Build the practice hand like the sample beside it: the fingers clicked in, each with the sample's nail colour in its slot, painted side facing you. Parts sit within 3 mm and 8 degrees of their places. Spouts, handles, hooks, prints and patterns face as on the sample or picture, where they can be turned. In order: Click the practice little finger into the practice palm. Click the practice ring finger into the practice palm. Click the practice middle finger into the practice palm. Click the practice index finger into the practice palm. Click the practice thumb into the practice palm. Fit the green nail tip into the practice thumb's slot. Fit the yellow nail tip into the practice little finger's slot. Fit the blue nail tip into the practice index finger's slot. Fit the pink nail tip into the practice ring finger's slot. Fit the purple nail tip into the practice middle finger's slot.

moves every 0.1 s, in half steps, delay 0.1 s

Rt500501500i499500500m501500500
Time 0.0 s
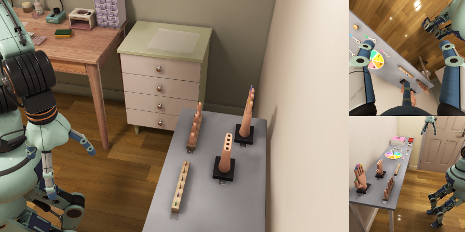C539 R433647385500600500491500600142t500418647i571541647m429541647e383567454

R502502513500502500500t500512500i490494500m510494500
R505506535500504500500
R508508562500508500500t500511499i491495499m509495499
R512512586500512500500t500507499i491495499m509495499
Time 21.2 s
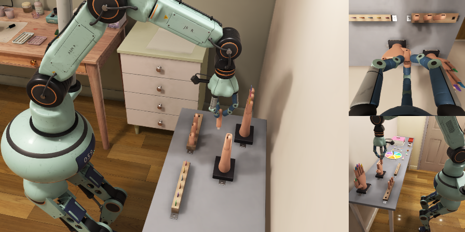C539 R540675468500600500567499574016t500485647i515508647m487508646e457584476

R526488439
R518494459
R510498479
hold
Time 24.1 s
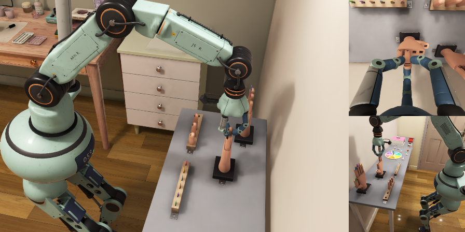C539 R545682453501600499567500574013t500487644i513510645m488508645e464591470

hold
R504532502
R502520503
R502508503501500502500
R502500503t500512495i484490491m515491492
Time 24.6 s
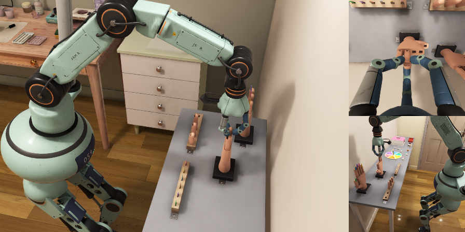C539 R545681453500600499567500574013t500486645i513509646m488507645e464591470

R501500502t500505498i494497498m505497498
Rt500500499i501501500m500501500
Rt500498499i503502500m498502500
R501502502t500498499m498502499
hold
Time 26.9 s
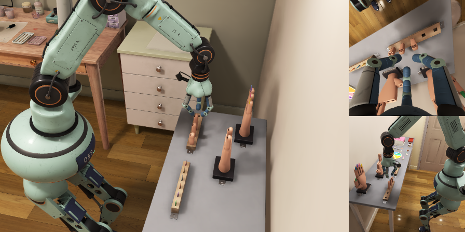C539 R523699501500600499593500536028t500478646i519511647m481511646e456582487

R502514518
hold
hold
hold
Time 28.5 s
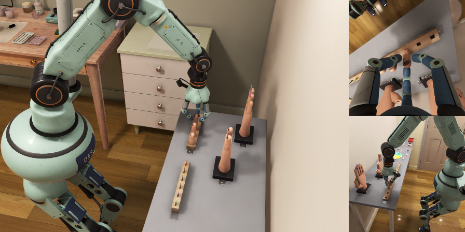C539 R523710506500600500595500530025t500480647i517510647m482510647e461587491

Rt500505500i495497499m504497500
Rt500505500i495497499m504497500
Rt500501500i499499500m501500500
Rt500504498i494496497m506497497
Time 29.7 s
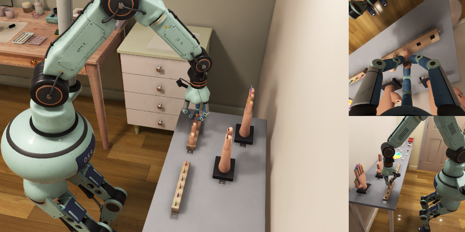C539 R523710506500600500595500531013t500486646i512506646m486508646e461587491

R501472497
R503464493
R510460486
R523450466500504500500
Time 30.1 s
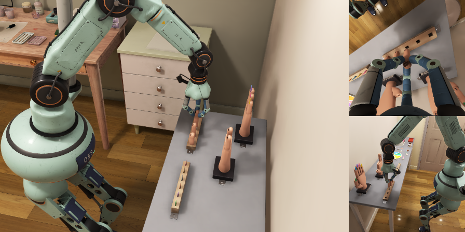C539 R523704505501600500595500531013t500486646i512506646m486508646e459585490

R535442445
R544438432500504500500
R547440427500506500500
R547440427500506500500
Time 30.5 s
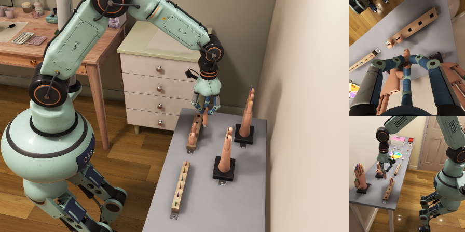C539 R531691493501600500596500527013t500486646i512506646m486508646e457583485

R549440426498506501500i486496493
R548440424498506501500
R545444424500506500500
R537450422
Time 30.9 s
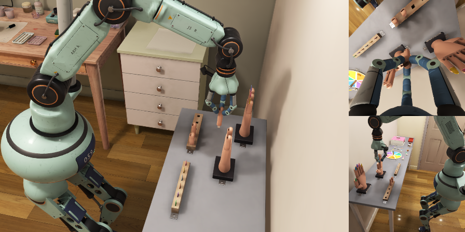C539 R542678476500600500597500523013t500486646i512507646m486508646e459585479

R528458423499504498500
R514470435497504499500
R504486452498504501500
R500496476
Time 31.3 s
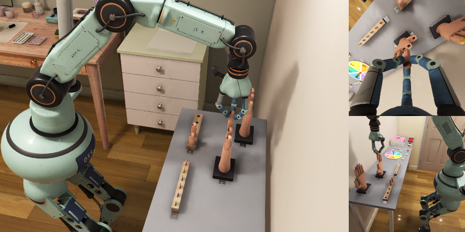C539 R547670461500600500598500520013t500486646i512507646m486508646e462588473

hold
hold
R498500501
hold
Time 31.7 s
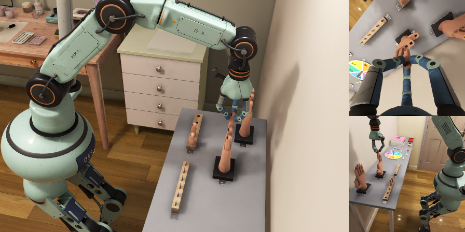C539 R547670459500600500598500519013t500486646i512507646m486508646e463589472

R500510500
R500520500i485497493
R500522500
R500520500
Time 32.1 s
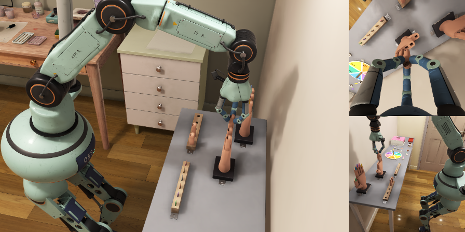C539 R547672459500600500598500519014t500486646i512507646m486508646e463589472

R498518501
R500516500t500507496i488496494m511493494
R500516500t500505498i491498496m509495496
R500514500
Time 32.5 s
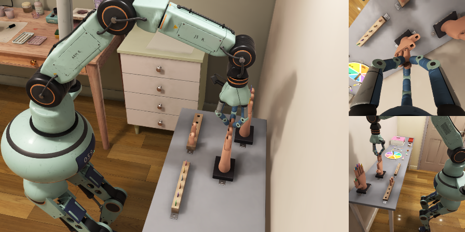C539 R547676459500600500598500519014t500486646i511508646m485508646e464590472

R500508500m510494495
hold
hold
hold
R500508500t500509495i487495493m515492492
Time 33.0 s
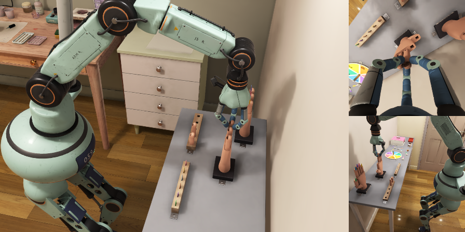C539 R547678459500600500598500519014t500486646i512508646m485508646e464590472

R502518499t500510494i486494492m516492491
R501524497t500510495i485494492
R499528498t500510495i484494492m517491491
R502536499500500500500t500512494i483494491m518491490
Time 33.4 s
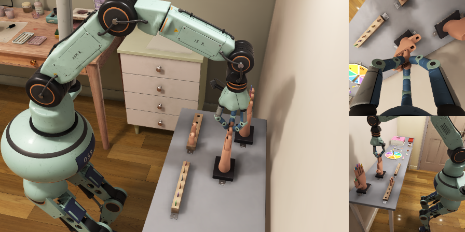C539 R546680459500600500598500519013t500486645i511507645m486508645e465591472

R502544499t500514493i482489488m519489489
Ri481488488m520489489
R502542499
Ri481489489
hold
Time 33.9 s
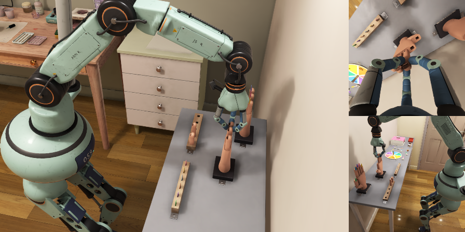C539 R546681459502600499598499519012t500487644i511507644m486507644e465590472

R502538499
R502530499
R502518499
R502508499
R502502499t500511495i486491492m516492492
R501502497t500504498i495497497m506497497
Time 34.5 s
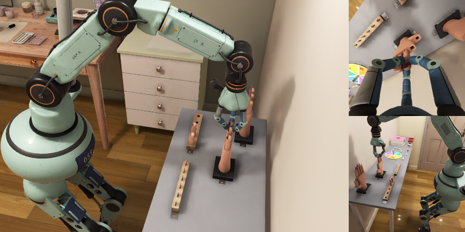C539 R547680459500600499598500519012t500486645i511506644m486507645e464591472

R501502497t500500499i500501500m499501500
Rt500498499i502502499m498501499
hold
Rm499501500
hold
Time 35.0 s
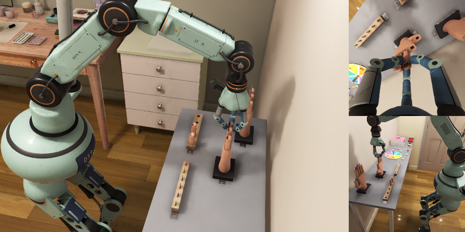C539 R547680459500600500598500519017t500484645i514508644m484508644e464591472

hold
R500482500
R501462504500498500500
R495444521500496500500m500499500
R487446538500496500500t500497501i502501501m499500501
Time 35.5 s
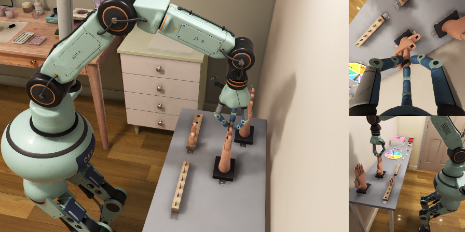C539 R547676459500600500598500520018t500483645i514508644m484509645e464589472

R476482554500496500500t500496501i504502502m498501501
R465526567501494502500t500495501i505502502m498502501
R458550567t500497501m498502501
R454560560500496500500t500498501
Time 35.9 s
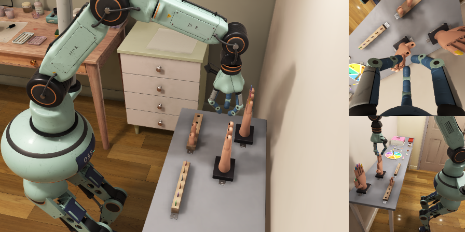C539 R542672470500600500597500523024t500480645i517510645m482510645e458584477

R453566556500496500500i501501501
R455566555500496500500i501501501
R455566552500494500500
R455566552
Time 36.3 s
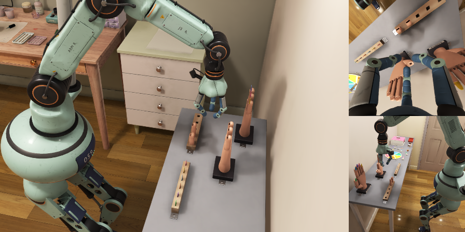C539 R531686483500600499596500526028t500478646i519511647m481511646e455581481

R459564550503496501500
R465560541503496501500
R474550529500496500500
R485536517
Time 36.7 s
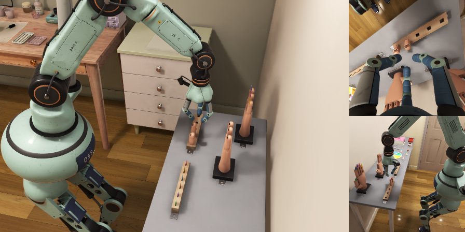C539 R522700493500600500596500530028t500478646i519511647m481511646e456582484

R493518507
R498506501
hold
hold
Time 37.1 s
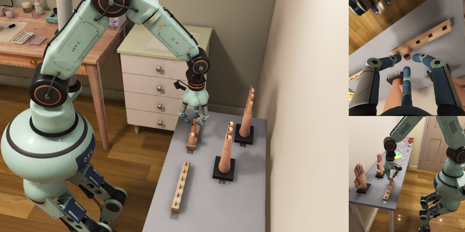C539 R520705496500600499595500531028t500478646i519511647m481511646e457583486

R500510500
R500520500
R500524500
R500522500
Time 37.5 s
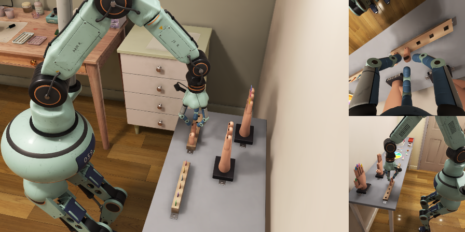C539 R520708496500600500595500531028t500478646i519511647m481511646e458584486

R500522500
R500518500
R500510500
hold
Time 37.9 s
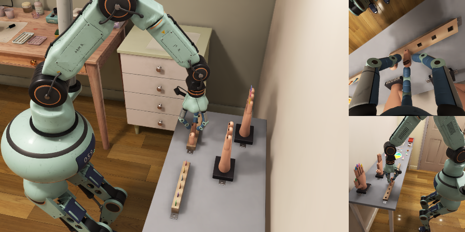C539 R520713496500600500595500531028t500478646i519511647m481511646e461586486

hold
R500500500t500504500i495497500m504498500
hold
Rt500504500
Rt500504500i495497499m504498500
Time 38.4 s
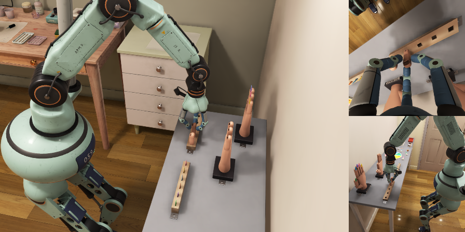C539 R520713496500600500595500531021t500481646i516509647m484509646e461586486

Rt500504500i495497499m504498500
Rt500505500i498499500m504498500
Rt500502499i497498498m503498498
Rt500506497i491495495m508495495
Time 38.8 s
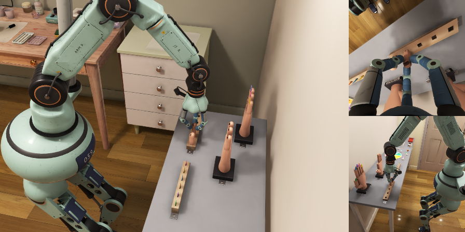C539 R520713496500600500595500531017t500484647i514508647m486509647e461586486

Rt500509495i486492492m512492492
Rt500510495i486493492m513492493
hold
Rm512493493
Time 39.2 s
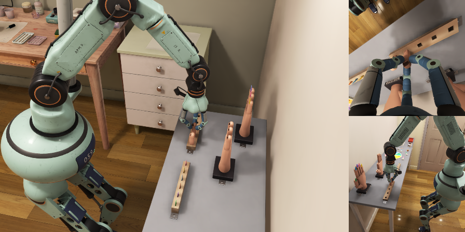C539 R520713496500600500595500531014t500485646i513506646m487508646e461586486

Ri487495493
hold
hold
R500488500
R500474500
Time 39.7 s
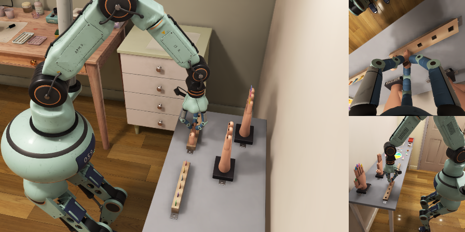C539 R520713496500600500595500531014t500485646i513506646m487508646e461586486

R502468499
R506466494
R518454481500504500500
R529442468
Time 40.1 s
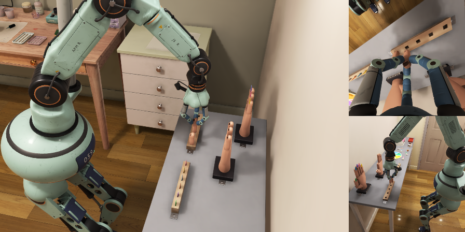C539 R521705494501600500595500530014t500485646i513506646m487508646e458584485

R538436460501504502500i486496493m512492493
R545432455500506500500
R547434452500506500500
R548432449500506500500t500507497i489497495m510494495
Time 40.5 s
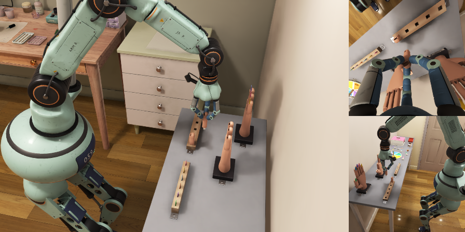C539 R530690485500600500596500526014t500485646i512507646m487508646e456582482

R548436446500506500500t500506497i491498496m508495496
R549440443498506501500
R549452440498506501500i489497495m510494494
R545466441t500508496i488496494m512493493
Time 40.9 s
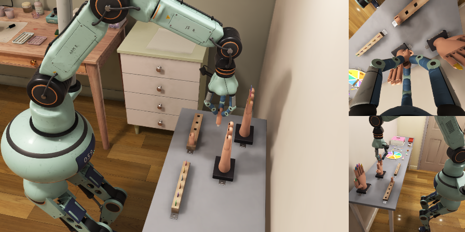C539 R541677473500600500598500522014t500485646i512507646m486508646e458584478

R536480449499504498500t500507497i489497495m510494494
R523492466t500506497i490498496m509494495
R510498483i491498496
Rt500505497
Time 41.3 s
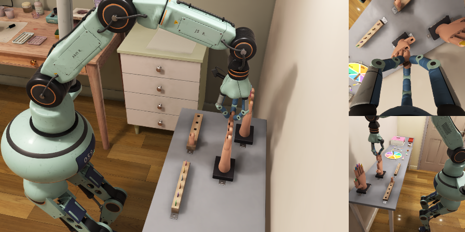C539 R548673464500600500598500519014t500485646i512508646m486508646e463589474

hold
R500500500
R500502500
R500510500
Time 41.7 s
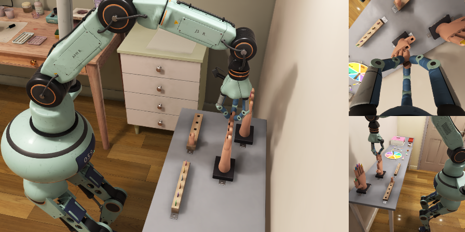C539 R548673464500600499598500520014t500485645i512508646m486508646e464589474

R501518502
R501520502
R501518502
R500516500
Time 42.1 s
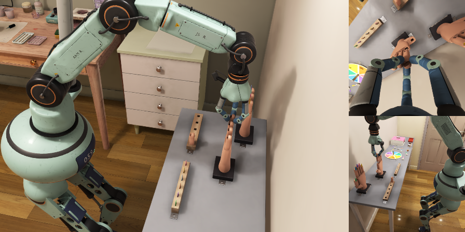C539 R548676464500600499598500520014t500485645i512508646m486508646e464590474

R500514500
R500514500t500505498m510495495
R500512500
R500508500
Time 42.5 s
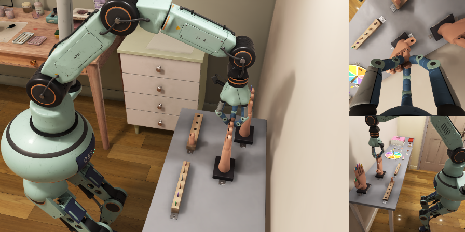C539 R548680464500600499598500520014t500485645i512508646m486508646e465591474

hold
hold
hold
R500508500t500509496i487495493m514493492
R499518498i486494493m515492492
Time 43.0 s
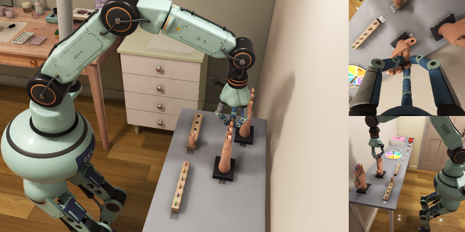C539 R548681464500600499598500520014t500485645i512508646m486508646e465591474

R499524498i485494492
R500528500t500510495m516491491
R502536499t500512494i482494490m517491490
R502544499t500514493i482490489m518490489
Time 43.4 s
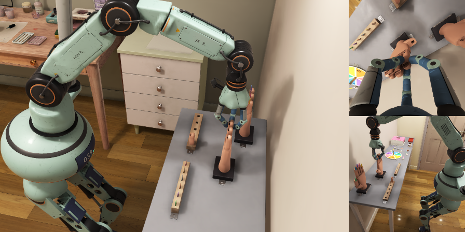C539 R548683464501600499598499520013t500485645i512506645m487507645e466591474

R502544499i481489488m519489489
Ri481490489
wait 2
R502528499
R502518499
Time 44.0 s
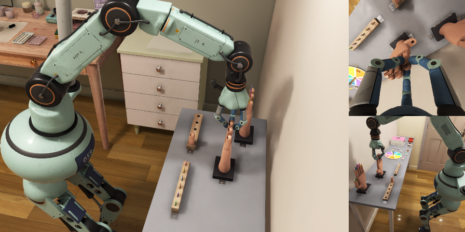C539 R548683464502600499598499519012t500486644i511506643m487507643e466592474

R502508499
R502502499501500502500t500511495i486492493m515492493
R502502499t500504498i495497498m505497498
R501502497t500499500i500501500m500500499
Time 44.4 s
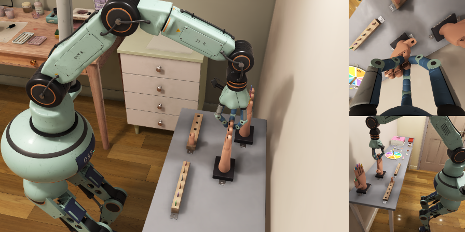C539 R548683464500600499598500519013t500485645i512506644m487507644e466592474

Rt500498499i501501499m499501499
Rt500499499
hold
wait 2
R500480500t500501500m499500500
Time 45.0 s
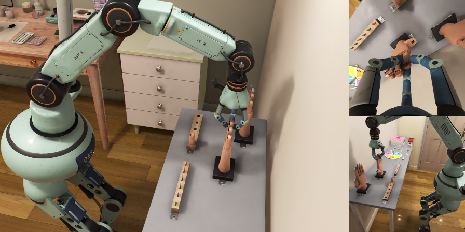C539 R548683464500600500598500519017t500483645i514507644m485508644e466592474

R499458506500498500500
R493446526500496500500
R481452547500494500500t500497501i503502501m498501501
R465498555500494500500t500494501i505504502m497503502
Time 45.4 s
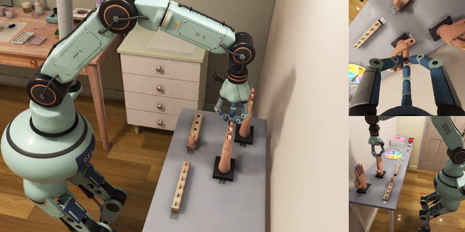C539 R547675466500600500598500521017t500483645i514507644m485508644e463589475

R448544552500496500500i506504502m496503502
R441570542501496502500t500496501m496503502
R439578534501494502500t500498501i503502501
R437580528500494500500
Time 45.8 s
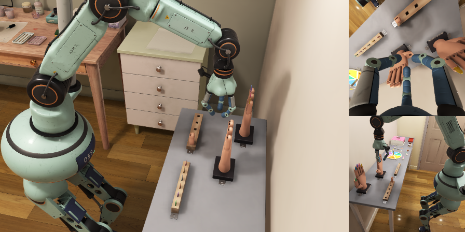C539 R537681477500600500597500525028t500478646i519511646m481511646e457583479

R440578526500496500500
R443578526500496500500
R448576523500494500500
R462560516
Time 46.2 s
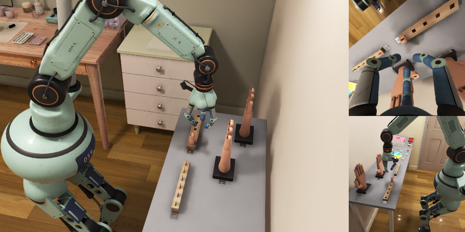C539 R524699483500600499596500528031t500477646i520512646m480512646e455582481

R480542509501498502500
R491522504
hold
hold
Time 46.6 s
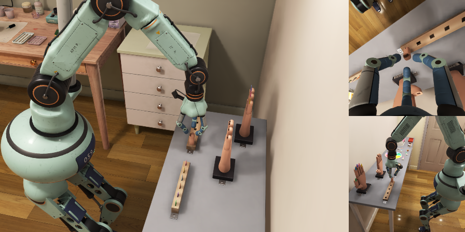C539 R518709485500600500595500531031t500477646i520512646m480512646e457583482

hold
R500510500
R500520500
R500524500
R500524500
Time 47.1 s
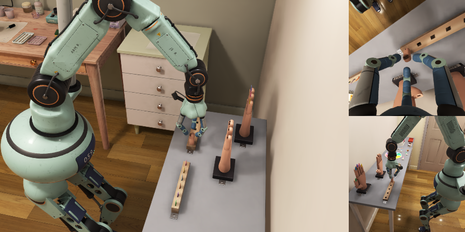C539 R518711485500600500595500531031t500477646i520512646m480512646e459584482

R500522500
R500518500
R500510500
R500504500
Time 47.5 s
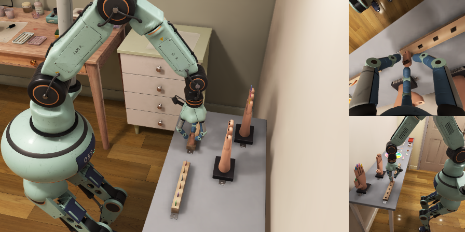C539 R518716485500600500595500531031t500477646i520512646m480512646e461587482

hold
Rt500505500i496498500m504498500
hold
Rt500505500i496498500m504498500
